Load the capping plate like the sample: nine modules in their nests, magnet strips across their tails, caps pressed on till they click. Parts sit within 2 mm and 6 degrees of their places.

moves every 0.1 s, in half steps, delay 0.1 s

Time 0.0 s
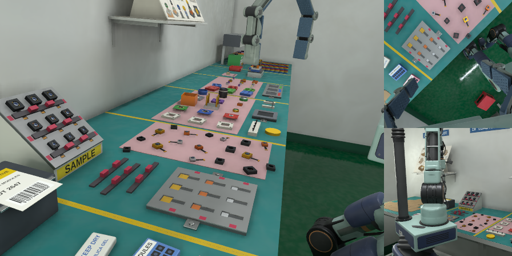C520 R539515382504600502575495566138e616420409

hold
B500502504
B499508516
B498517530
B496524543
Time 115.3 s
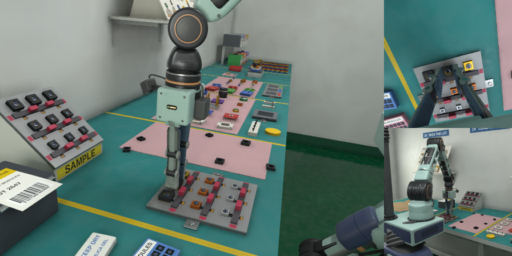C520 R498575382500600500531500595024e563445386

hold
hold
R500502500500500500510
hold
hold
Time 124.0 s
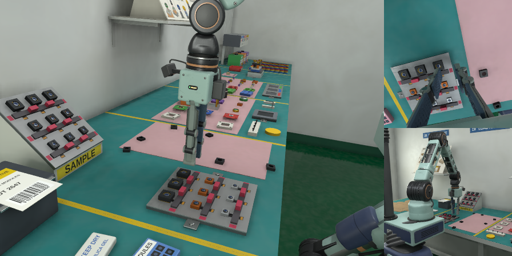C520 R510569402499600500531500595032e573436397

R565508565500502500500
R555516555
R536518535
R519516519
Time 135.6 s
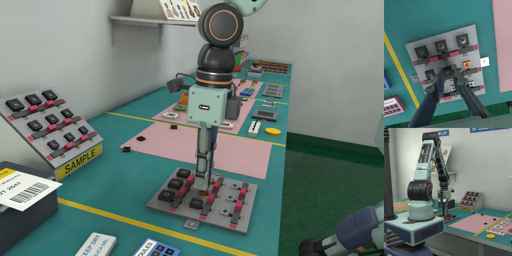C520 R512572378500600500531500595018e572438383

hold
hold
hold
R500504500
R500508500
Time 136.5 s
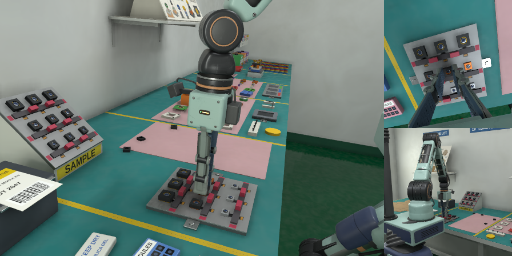C520 R512575378500600500531500595020e570439383

hold
hold
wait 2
R500502500500500500511
hold
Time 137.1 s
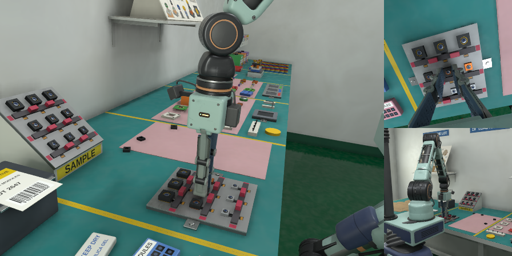C520 R512575378500600500531500595020e570439383

hold
hold
R500492500
R500478500
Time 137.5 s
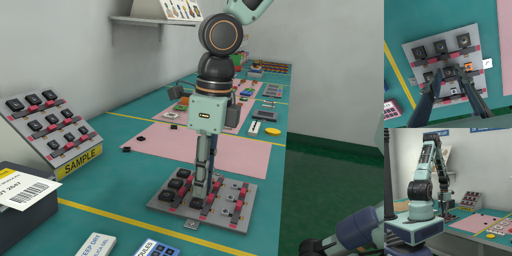C520 R512575378500600500531500595031e570439383

R498470508
R495468522500498500500
R489476551500494500500
R483488582500490500500
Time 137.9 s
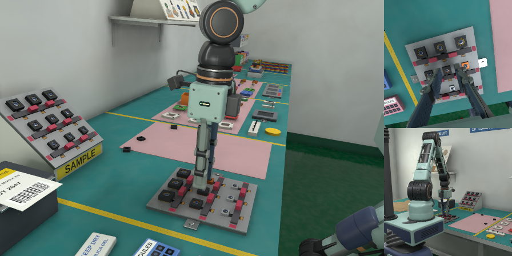C520 R511569381500600500530500595031e573436386

R477498606500488500500
R475500618500486500500
R475500627502484501500
R473500626502484501500
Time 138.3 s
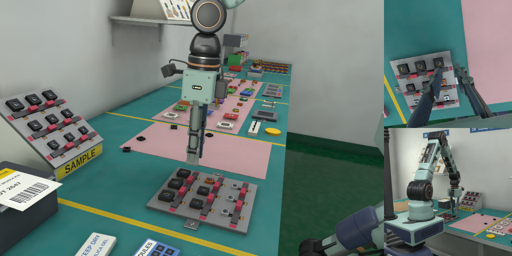C520 R506568405500600500520500598031e570439399

R474500624503484499500
R472500628502484501500
R474500629502484501500
R475500627500486500500
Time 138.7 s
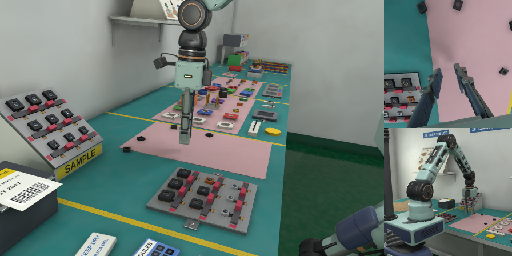C520 R501568432500600500508500600031e566445413

R473502626500486500500
R474504624502484501500
R477508615504486502500
R481514590502490501500
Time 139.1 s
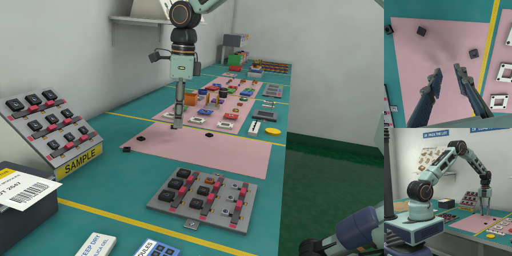C520 R495569459501600500497500600031e563456427

R486518560502492501500
R493516530
R497510510
hold
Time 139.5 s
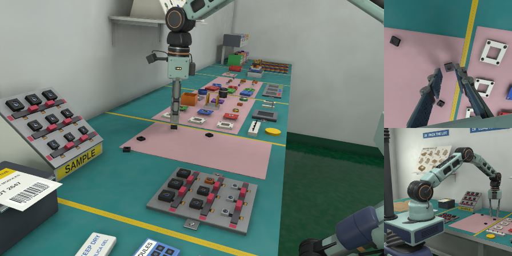C520 R493572471501600500492500600031e561462432

hold
hold
R498510499
R498522499
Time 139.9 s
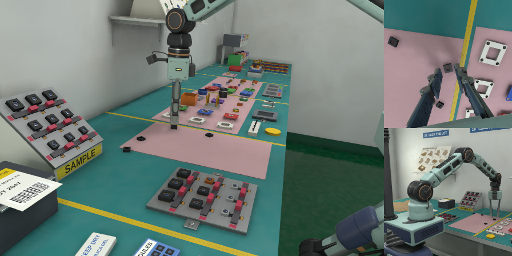C520 R493573471500600500492500600031e561462432

R498526499
R500518500
R500510500
hold
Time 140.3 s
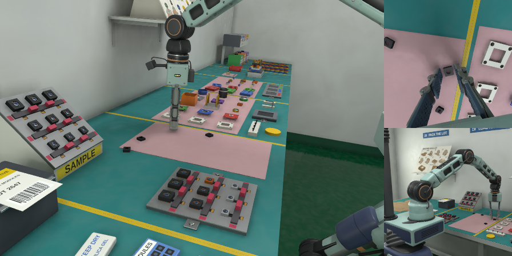C520 R493577471500600500492500600031e560465433

R500500500
hold
R500500500500500500483
hold
hold
